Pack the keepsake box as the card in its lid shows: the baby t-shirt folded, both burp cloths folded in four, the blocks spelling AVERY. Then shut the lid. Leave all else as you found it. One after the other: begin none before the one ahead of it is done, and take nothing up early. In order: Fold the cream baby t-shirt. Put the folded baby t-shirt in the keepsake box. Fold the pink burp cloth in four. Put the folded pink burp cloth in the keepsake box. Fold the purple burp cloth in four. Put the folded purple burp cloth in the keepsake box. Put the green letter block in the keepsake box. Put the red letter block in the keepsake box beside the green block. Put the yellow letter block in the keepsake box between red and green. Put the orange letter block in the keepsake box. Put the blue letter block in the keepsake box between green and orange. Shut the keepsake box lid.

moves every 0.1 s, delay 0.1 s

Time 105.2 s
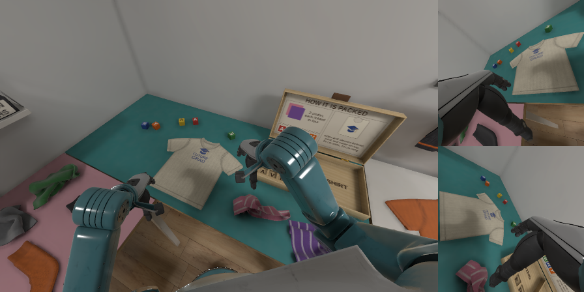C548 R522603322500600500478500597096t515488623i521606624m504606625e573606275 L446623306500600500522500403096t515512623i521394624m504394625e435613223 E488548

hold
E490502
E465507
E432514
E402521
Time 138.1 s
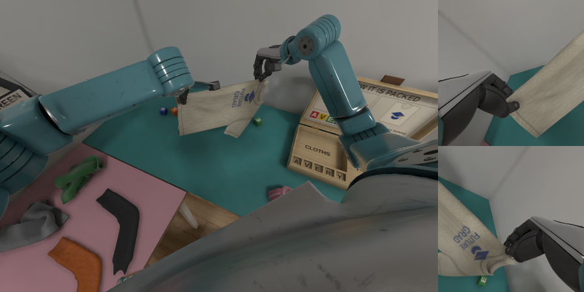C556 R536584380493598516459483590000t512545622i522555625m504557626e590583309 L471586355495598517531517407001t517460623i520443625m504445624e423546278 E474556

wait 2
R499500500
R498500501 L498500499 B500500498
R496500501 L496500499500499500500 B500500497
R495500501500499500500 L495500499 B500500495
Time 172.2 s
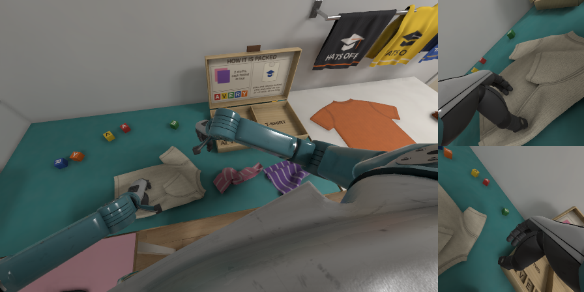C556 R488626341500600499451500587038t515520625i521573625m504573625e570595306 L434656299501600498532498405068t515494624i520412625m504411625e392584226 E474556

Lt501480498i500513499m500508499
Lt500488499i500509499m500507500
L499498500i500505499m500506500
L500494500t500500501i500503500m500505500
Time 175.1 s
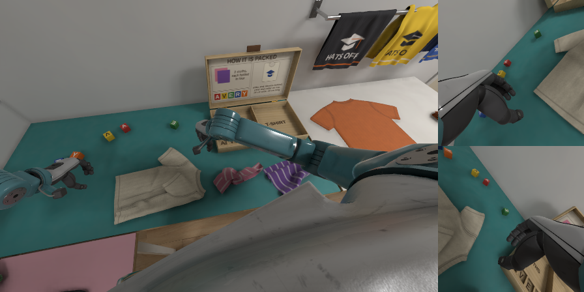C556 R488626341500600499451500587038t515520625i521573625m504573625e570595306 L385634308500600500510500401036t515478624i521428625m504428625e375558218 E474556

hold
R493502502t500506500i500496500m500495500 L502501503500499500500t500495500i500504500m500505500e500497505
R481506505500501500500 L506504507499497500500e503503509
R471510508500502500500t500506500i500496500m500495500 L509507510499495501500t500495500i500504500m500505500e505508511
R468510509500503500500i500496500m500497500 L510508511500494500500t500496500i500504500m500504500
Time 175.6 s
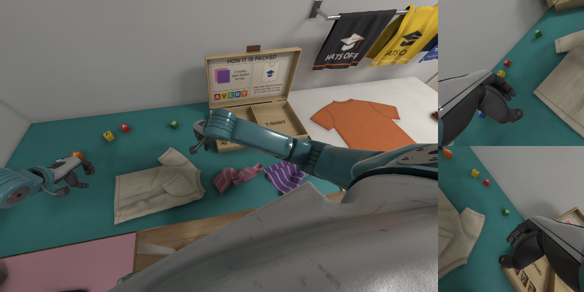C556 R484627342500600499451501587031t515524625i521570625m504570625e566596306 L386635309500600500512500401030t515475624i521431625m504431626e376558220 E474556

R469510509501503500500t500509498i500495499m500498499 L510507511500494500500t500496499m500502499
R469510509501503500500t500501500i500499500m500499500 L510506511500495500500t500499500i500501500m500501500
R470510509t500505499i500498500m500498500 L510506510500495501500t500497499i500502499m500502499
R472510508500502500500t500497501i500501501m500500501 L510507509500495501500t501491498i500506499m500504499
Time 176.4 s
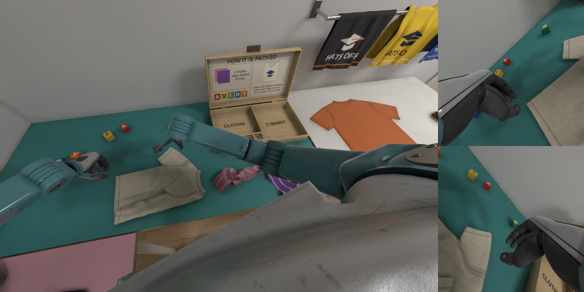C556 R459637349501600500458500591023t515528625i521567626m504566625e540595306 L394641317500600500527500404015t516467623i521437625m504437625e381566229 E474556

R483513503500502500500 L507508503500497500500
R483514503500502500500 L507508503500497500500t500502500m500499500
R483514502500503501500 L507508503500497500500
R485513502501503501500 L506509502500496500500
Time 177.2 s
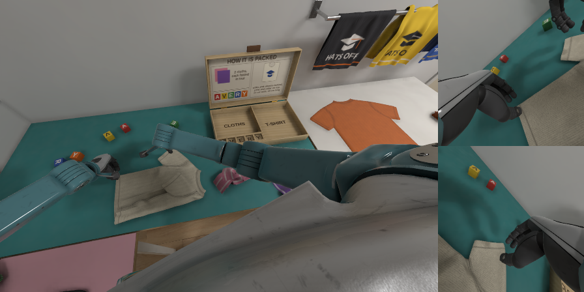C556 R446649351500600500464500593024t515527624i521567626m504566626e524591303 L399649320500600499536499407022t515471624i521435625m504435625e386573233 E474556

R500509500e498498501 L501510500
R500504500e499499501
hold
hold
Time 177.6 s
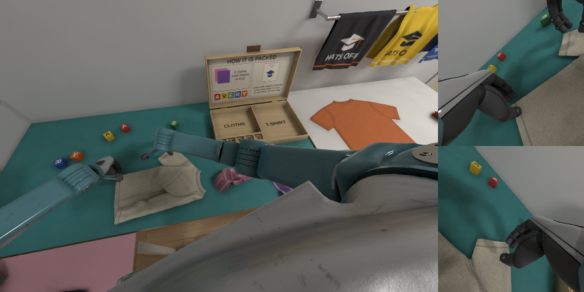C556 R446652351500600500464500593024t515527624i521567626m504566626e523590304 L399653320500600499536499407022t515471624i521435625m504435625e388574233 E474556

hold
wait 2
R500502499 L500502500
R500505499 L500505499
R499506499e498497503 L500506498
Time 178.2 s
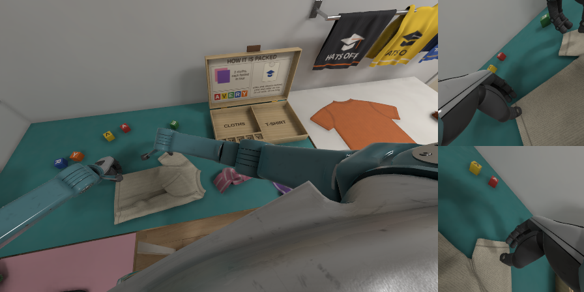C556 R446653351500600500464500593024t515527624i521567626m504566626e523590304 L399653320500600500536500407022t515471624i521435625m504435625e388574233 E474556

R499505499e498495504 L500506499
R500505500e499496503 L500506500
R500506500e498498502 L501505500
R500506500e498498502 L501505499
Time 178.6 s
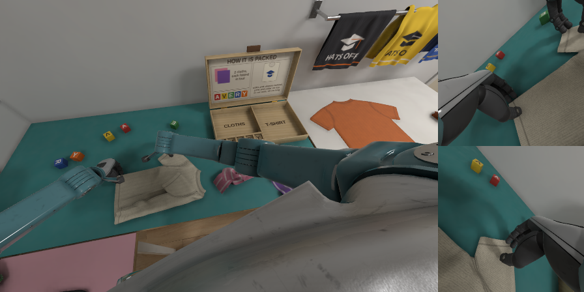C556 R446655351500600500464500593024t515527624i521567626m504566626e523589305 L399655319500600500536500407022t515471624i521435625m504435625e389576233 E474556

R499505499e498498502 L500506500
R500506499e498497502 L499506500
R501500500e500501499 L500499499
Rm499500500
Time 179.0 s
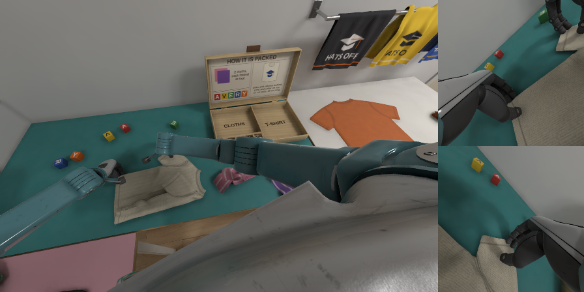C555 R445657351500600501464499593024t515528624i521567625m504566625e522588306 L399657320500600500536500407022t515472624i521435625m504435625e389577234 E474556

Ri500499500
hold
hold
hold
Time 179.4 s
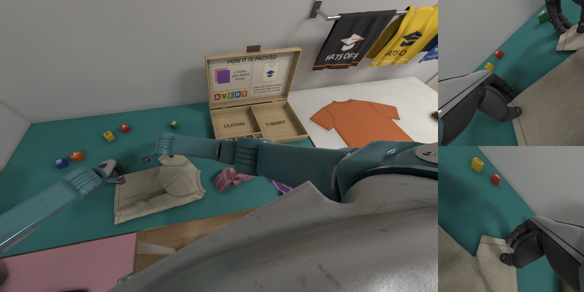C556 R446657351500600500464500593023t515527624i521566625m504566625e522589305 L400657319500600500536500407022t515471624i521435625m504435625e389576233 E474556

L499501500
R500501500m501500500
R500502500 L500502500
R500503500i500501500
L500502500
Rm500501500
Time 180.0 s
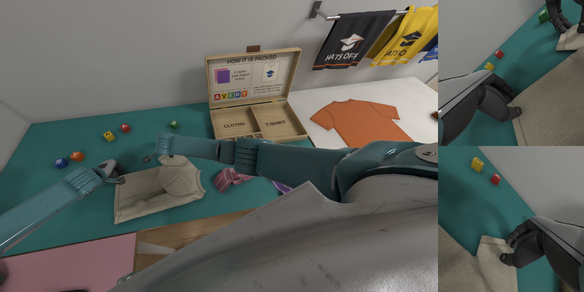C555 R446657351500600500464500593023t515527624i521566625m504566625e522588305 L399657319500600500536500407022t515471624i521435625m504435625e389576234 E474556

Rt500501500i501500500 L500503500i500501500
R501503499t501508498i500495499m500498499 L500503499t501493499i500505499m500502500
R501503498t501515496i500491497m500495498 L501502498t502486496i499509497m500504498
R501503497t502518494i499489496m500494498 L501502497t502482495i499511497m500506498
R502502497t501513496i499492498 L501502498i499509497m500505498
R502501497m500497500 L500501498
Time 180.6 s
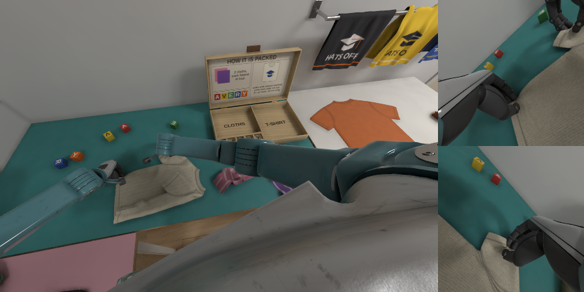C556 R446657350500600500464500593006t516539621i521558623m504562623e523589305 L400657318500600499536499407005t516461621i521443623m504438624e389577233 E474556

R501501498 L501501497t501493498m500503500
R501502498t501506499i500495499m500498500 L501502497i500506498
R501503498t501506498i500494498m500497500 L501502498
R501503498t501507498 L501503498t501492498i500508498m500503500
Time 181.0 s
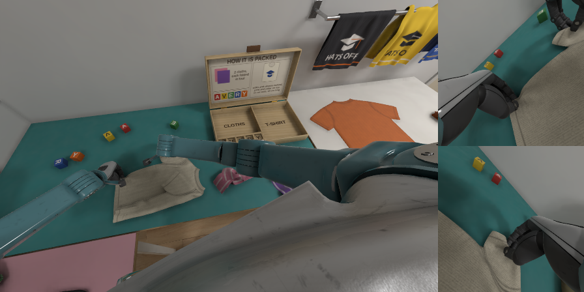C555 R446657349500600500464500593001t516542621i520557623m505559623e523590305 L400657318500600500536500407000t516457621i520443623m504442623e389577232 E474556

Rt501508498i500493498m500497500 Lm500503499
hold
Rt501508497i500492498m500498500 Lt500491497i500510497m500503499
Rt501509497i500491498m500498500
hold
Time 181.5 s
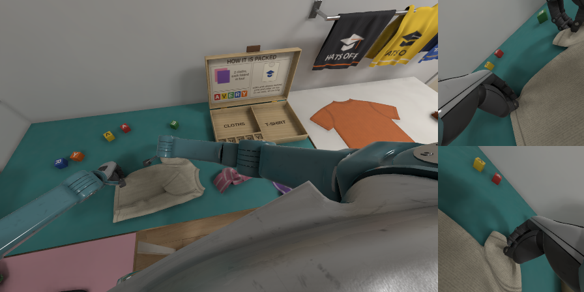C555 R447657349500600501464499593000t516543622i521557624m505556623e524590305 L400657318500600500536500407000t516457622i521443624m504444624e389577232 E474556

R501502499i499491497m500498499 L501503499t501490496m500503499
Rt501511496i499490497m500497499 Li499510496
R500503500 Lm500503499
hold
R501503500t501512495
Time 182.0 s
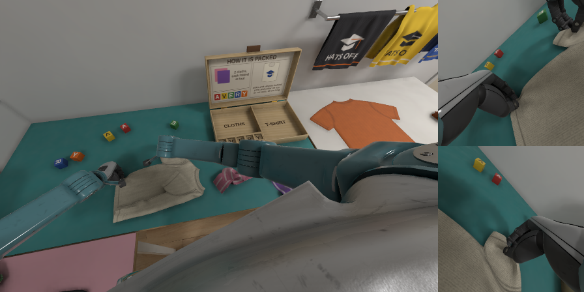C555 R447657348500600501464499593000t516542622i521556625m504554623e524590305 L400657317500600500536500407000t516457622i521443624m504445624e389577232 E474556

Ri499490496
R501501500 L500502499
R501495499501501500500 L500499498502500501500
R502488498502501500500 L501496498504500502500
R502484495503500501500 L501493497504500502500
R502484493503500501500 L501492497504500502500
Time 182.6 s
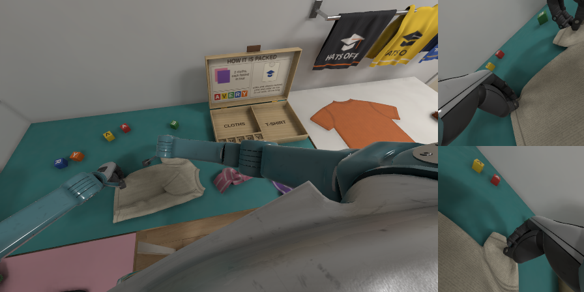C556 R447655348500600502464498593000t516542622i520556625m504553623e526591305 L400656317499600503536503407000t516457622i521444624m504445624e388577230 E474556

R503485492503500501500 L502492496505500502500
R503485490503500501500 L502493495505500502500
R505487488504500501500 L502493494505500502500
R505488486504500501500 L502493494505500502500
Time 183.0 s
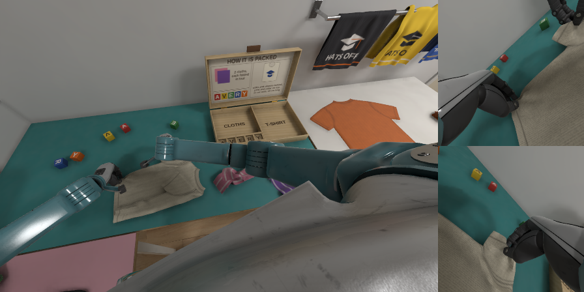C556 R448648344498600507464493593000t516542622i520556625m504553623e531593305 L401653315496599510536510407000t516457622i521444624m504445624e387578225 E474556

R506489486503500501500 L503495493504500501500
R506490484503500501500 L503495493504500501500
R506492482503500501500 L503496493505500502500
R507493482503500501500e509505498 L503496493505500502500
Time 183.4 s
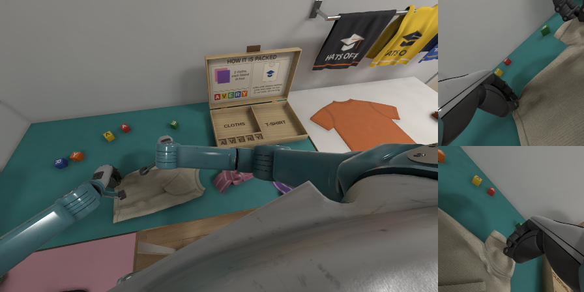C556 R451643338496599512464487593000t516542622i520556625m504553623e535595304 L402650313493598516535517408000t516457622i521444624m504445624e386579220 E474556

R507495482503500501500e509505498 L504497492504500502500
R507497481504500501500e508506495 L504498491504500502500
R507499481504500501500 L503499492505500502500
R507500481503500501500 L503500492505500501500
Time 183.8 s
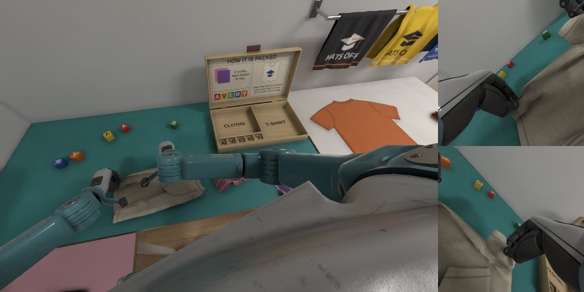C556 R454640330494598517465482592000t516542622i520556625m504553623e539598302 L404649309490597523535525410000t516457622i521444624m504445624e386580216 E474556

R506502482503500501500 L504500492505500501500
R506504482503500501500 L503501492505500502500
R506505482503500501500 L503502492505500502500
R506507483503500501500 L503503493505500502500
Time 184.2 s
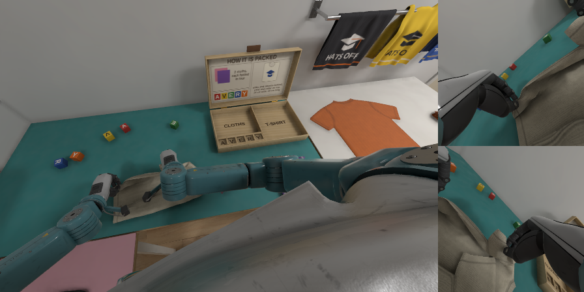C556 R457641322492597522465477591000t516542622i520556625m504553623e542601298 L405649306488595530534532412000t516457622i521444624m504445624e387582211 E474556

R506509485504500501500 L503504494504500502500
R505511487504500501500 L503505494504500502500e503503495
R505512488503500501500 L502506494505500502500
R504512490503500502500 L502506495505500502500
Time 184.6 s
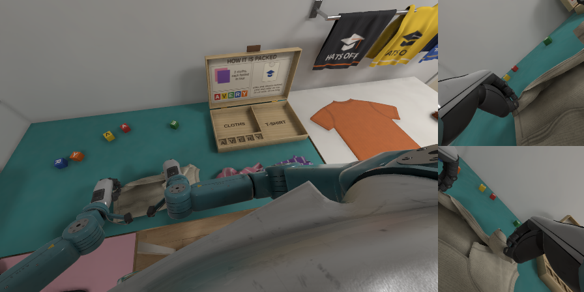C556 R459644316490596527465471589000t516542622i520556625m504553623e545603294 L406650304485592536533539414000t516457622i521444624m504445624e389584207 E474556

R503514492503500502500e502503495 L502507496505500501500
R502515493504500501500 L501507497505500501500
R501515495504500501500 L501508498504500502500
R501514497 L501507499504500502500
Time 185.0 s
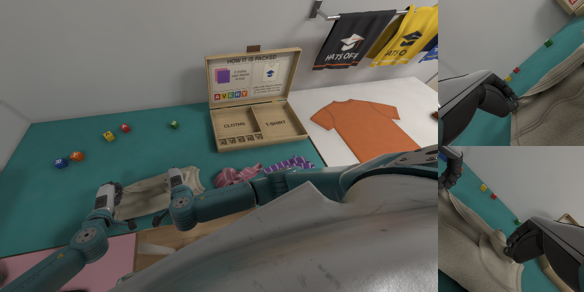C556 R460650313488594532466466588000t516542622i520556625m504553623e546605291 L407653302483589543532546417000t516457622i521444624m504445624e391586205 E474556

R501508499501500501500 L500504499
hold
hold
hold
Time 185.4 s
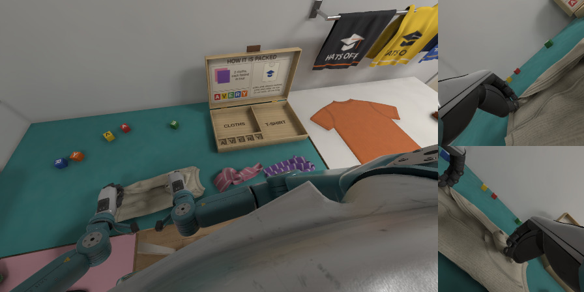C556 R461654312487593534467463587000t515542622i520556625m504553623e546606290 L407655302482587546531550419000t516457622i521444624m504445624e393588204 E474556

hold
R499500502
R498500504 L500499500
R498499505
R498498505 L500499501
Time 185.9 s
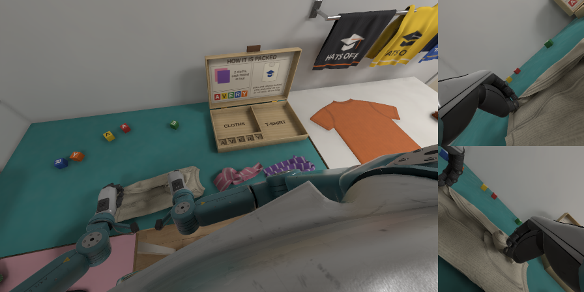C556 R460654313487593534467463587000t515542622i520556625m504553623e546605290 L407654302482587546531550419000t516457622i521444624m504445624e393588204 E474556

R499498504t501507497i500493497m500500501 L500497501t500494498i500507498m500501500
R499498502t500498500i500499499m500504501 L500496501t499503501i500501500m500497501
R500497501t500487502i501508501m500511502 L500496501t499513502i500492501m500491501
R500497500t500491503i500504501m500506502 L500496500t499510502i500495501m500495501
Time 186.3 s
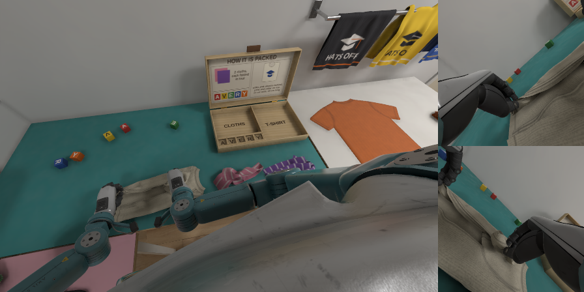C556 R460653314487593534467463587000t515541622i521556624m504555624e546605291 L407653302482587546531550419000t516459623i521444625m504443624e392588204 E474556

R501498499t500487502i500510501m500509501 Lt499513502i500491501m500492501
R501498499t500493501i500505500 L500498499t500507501i500495500
R501499499m500504500 L501498499t500504500
R501499498t500500499i501500500m499500500 L501498499i500499500m500499500
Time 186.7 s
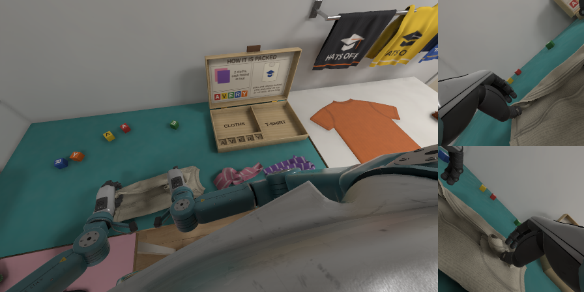C556 R460652314487593534467463587022t515528625i521565625m504565625e546605291 L407652302482587546531550419022t515472625i521435625m504435625e392587204 E474556

R501497497t500499500i500502500m500501500 L501498497t500501500i500499500m500499500
R501495496 L501496496
R502495496 L502495496
R502495496t500499500 L502496496
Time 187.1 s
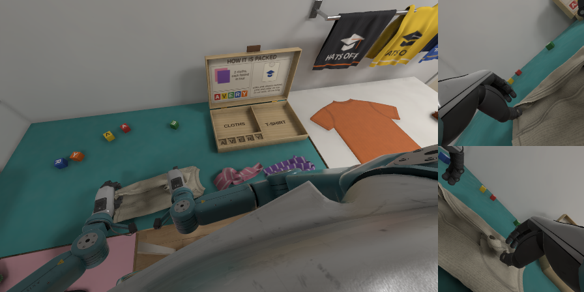C556 R460650313487593534467463587024t515527625i521567625m504566625e546605291 L407650301482587546531550419024t515473625i521434625m504433625e391587203 E474556

R501495496 L502496495
R501494496t500498500i500502500m500502500 L501495495t500502500i500498500m500498500
R503491497497500498500e501498505 L500491496497500499500
R504488498494500497500t500498500 L499488496494501498500i500498500
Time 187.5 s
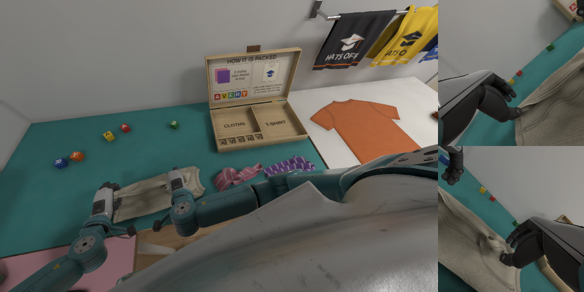C556 R461648311487593534467464587026t515526625i521568625m504567625e547605290 L408648299482587546531549419026t515474625i521433625m504432625e390585201 E474556

R503486499493500498500 L499487497493502497500
R503485498493500498500 L499487496493502497500
R504485498493500497500 L499486496493501497500
R505486500493500497500t500498500i500502500m500503500 L498486496492502497500t500502500i500498500m500498500
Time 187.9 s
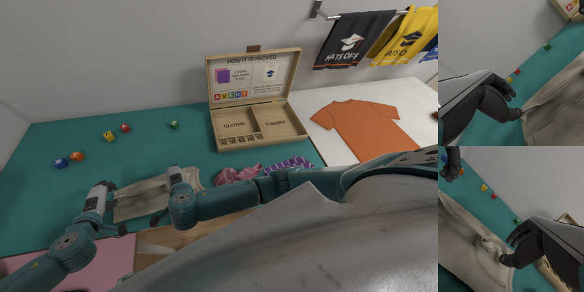C556 R463642310491597524465474590029t515525625i521569625m504568625e548604293 L408643297486592537531539414029t515475625i521431625m504431626e386580201 E474556

R512487507494499497500t500497500i500503500m500504500 L491488498492505498500t500504500i500497500m500497500
R520488513495498498500m500503500 L483490500493507499500i500497500m500497500
R523488516495498498500e523492517 L479491500493508499500
R524488516495498498500e522490518 L479491500493508498500
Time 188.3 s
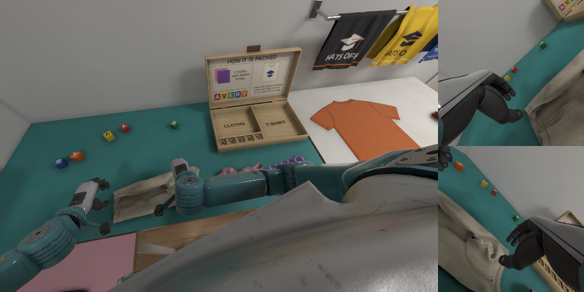C556 R469636313494599515463484591034t515522625i521572625m504572625e552603296 L403638296491596527525529408035t515478625i521429625m504429626e381572201 E474556

R523488516495497498500 L478491501493508498500
R523489516495497497500 L478490501493508499500
R524488516495498497500 L478490500493508499500
R524488516495498498500 L479491500493509499500
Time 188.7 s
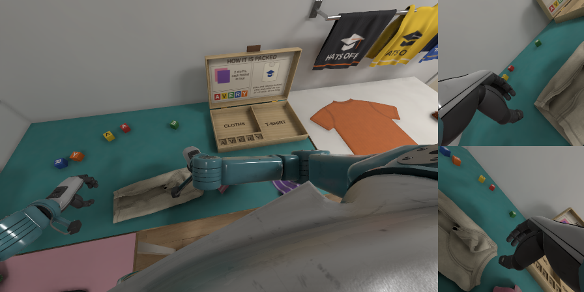C556 R480631320497600508459492591035t515522625i521572625m504572625e562599303 L394634295496598518514518403036t515479625i521428625m504428626e376562201 E474556

R524489516495498498500 L479491501493509498500
R522490515495498498500 L480491501494507498500e494478508
R514494509 L488494501496504499500
L496498500
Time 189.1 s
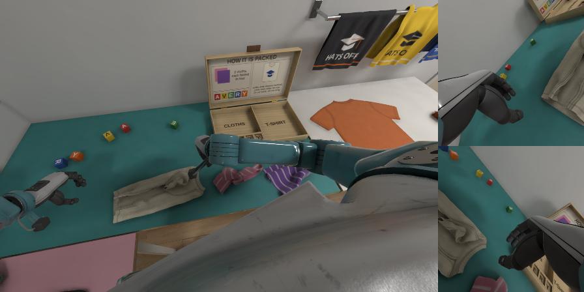C556 R489626326500600500456499590035t515522625i521572625m504572625e572593307 L385630295500600509503509401036t515479625i521428625m504428626e373553203 E474556

R500500500
hold
R498500501t500504500i500497500m500497500
R491503501499501499500t500510500i500492500m500491500
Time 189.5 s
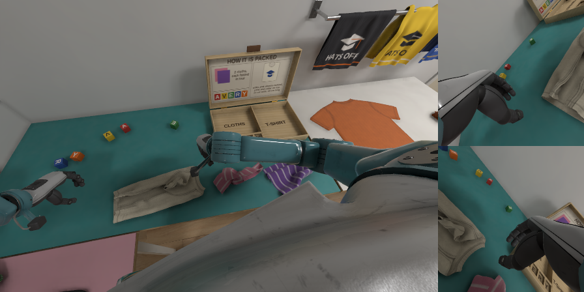C556 R490626326500600500456500590035t515522625i521572625m504572625e573593308 L385630295500600508503508400036t515479625i521428625m504428626e373551204 E474556

R484506500499502499500t500513500i500488500m500488500
R480508501499502499500t500502500i500498500m500499500
R480508501499502499500t501508498i500495499m500498499
R480508500498502500500t500503500i500496500m500496500e478502501
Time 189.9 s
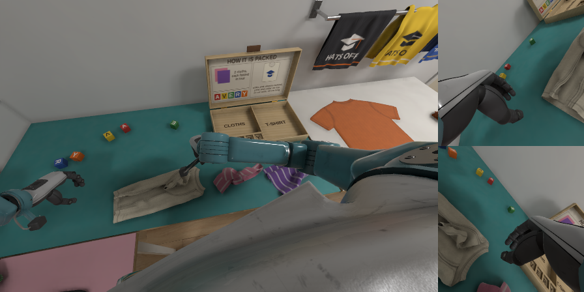C556 R483629326501600499458502591018t515531625i521564625m504564625e566595308 L385630295500600508503508400036t515479625i521428625m504428626e373551204 E474556

R480508500498502500500t501506498i500494499m500496499
R480508501499503500500t501510497i500493498m500495499
R480508501499503499500t500499500i500499500m499500500
R481508501499502499500t500503500i500497500m500498500
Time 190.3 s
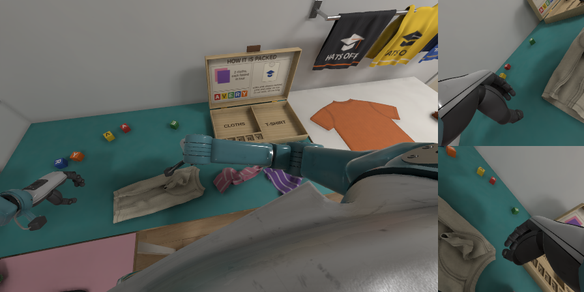C556 R474633326502600496462504592004t516539622i521557624m504559624e557596307 L385630295500600508503508400036t515479625i521428625m504428626e373551204 E474556

R482508500499502500500t499494502i500502501m500499501
R484508499499502500500t500501500i500499500m500499500
R486508499499501500500t499497501i500502500
R488509499499501500500i500501501
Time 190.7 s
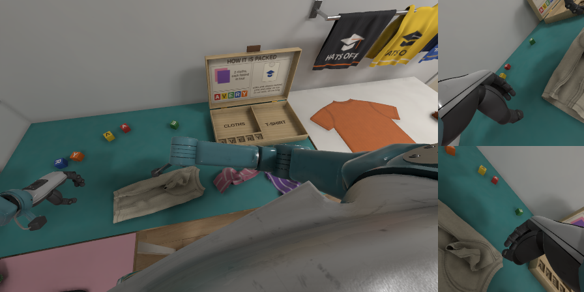C556 R467636326503600494465506593006t515537624i521557625m504559625e548597306 L385630295500600508503508400036t515479625i521428625m504428626e373551204 E474556

R489509499499501500500
R489509499499501500500
R489509499499501500500
R490509499499501499500
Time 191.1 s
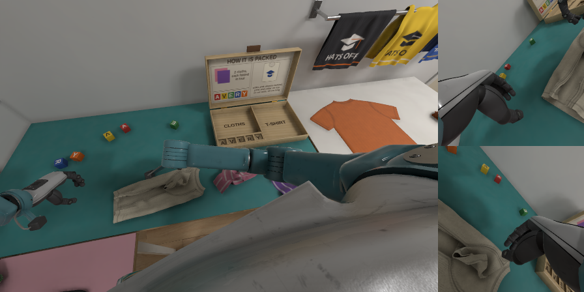C556 R462640326503600492466508594008t515535624i521558626m504559625e543597304 L385630295500600508503508400036t515479625i521428625m504428626e373551204 E474556

R490509498
R491509499498500500500
R492509499498501500500
R494509499
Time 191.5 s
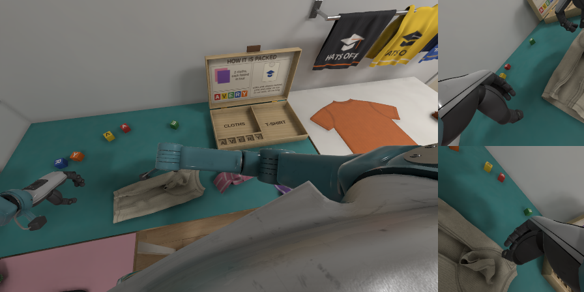C556 R458644325504599490467511594008t515535624i521558626m504559625e538597302 L385630295500600508503508400036t515479625i521428625m504428626e373551204 E474556

R496509498500500500500
R499510499
R500510499
R500510499
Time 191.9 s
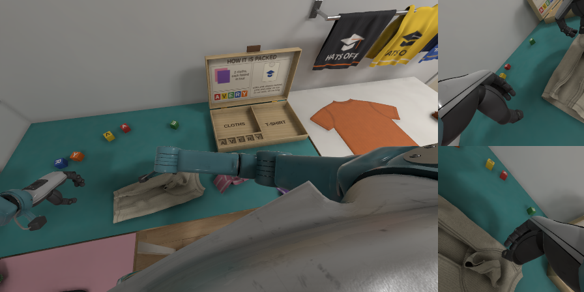C556 R456648325504599490467511594008t515535624i521558626m504559625e536598301 L385630295500600508503508400036t515479625i521428625m504428626e373551204 E474556

R500509499e501500501
hold
R500502501
hold
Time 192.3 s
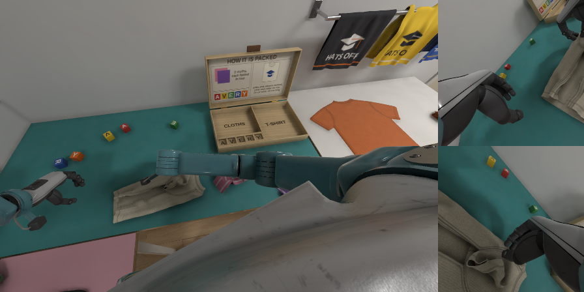C556 R456651324504599490467511594008t515535624i521558626m504559625e536598301 L385630295500600508503508400036t515479625i521428625m504428626e373551204 E474556

R500500500
hold
R500502500
R500505499
R500506498
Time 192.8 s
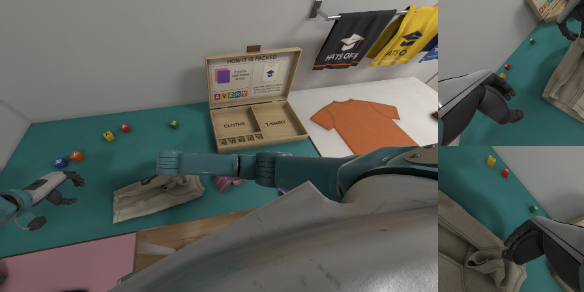C556 R456652324504599490467511594008t515535624i521558626m504559625e536598301 L385630295500600508503508400036t515479625i521428625m504428626e373551204 E474556

R501506499
R501506499
R500506500
R499506500
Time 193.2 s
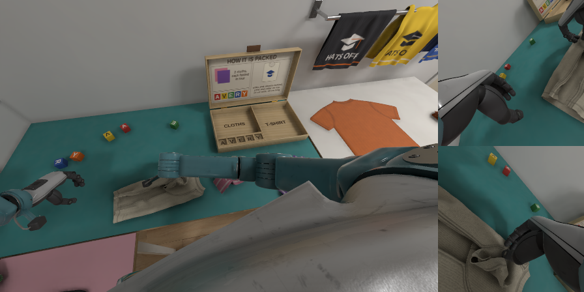C556 R457654324504599490467511594008t515535624i521558626m504559625e536598300 L385630295500600508503508400036t515479625i521428625m504428626e373551204 E474556

R500506500
R500506499
R500500500
Ri500501500
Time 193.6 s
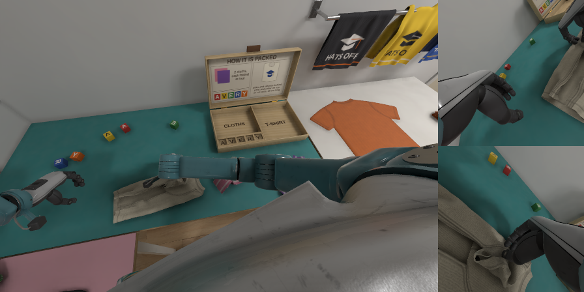C555 R456656324504599490467510594007t515535624i521557625m504558625e536599299 L385630295500600508503508400036t515479625i521428625m504428626e373551204 E474556

Ri500502500
hold
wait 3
R501500499
R501501499500500501500
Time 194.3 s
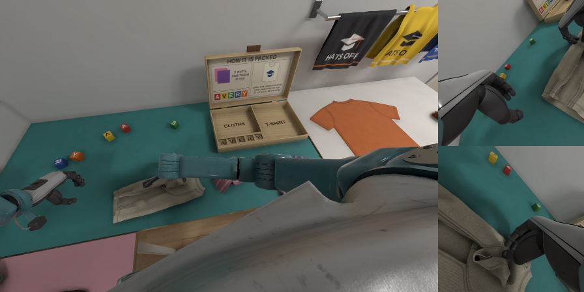C556 R456655324504599490467511594008t515535624i521558625m504558625e536599299 L385630295500600508503508400036t515479625i521428625m504428626e373551204 E474556

hold
Rt500497500i501503500m500503501
R500501499i501504500
R501501498m500504501
